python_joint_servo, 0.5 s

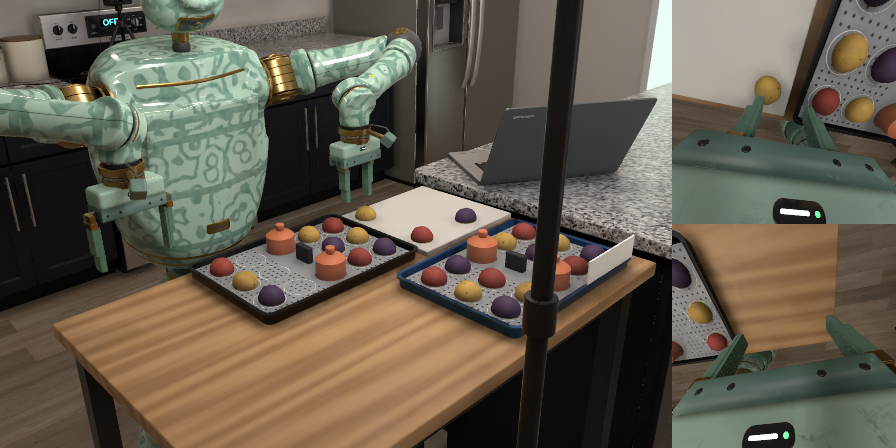R joints 138 63 -126 120 -105 97 -162, 418 -306 142, 0 0 -100, 5 -100 0, 110. L joints 122 61 -118 137 119 -92 102, 353 241 80, 1 0 -100, 2 -100 0, 54. Torso joints 298. Base. Camera 1386 -700 596, -70 60 -39, 66 75 -3
right.servo_j([2.408, 1.096, -2.207, 2.089, -1.835, 1.699, -2.832])
right.gripper.move(0.110)
left.servo_j([2.123, 1.059, -2.053, 2.389, 2.074, -1.599, 1.776])
left.gripper.move(0.054)
torso.move(0.298)
base.move(0.000, 0.000, 0.000)

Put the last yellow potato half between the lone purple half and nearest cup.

right.servo_j([2.408, 1.095, -2.207, 2.090, -1.836, 1.700, -2.831])
left.servo_j([2.092, 1.152, -2.092, 2.386, 2.003, -1.605, 1.770])
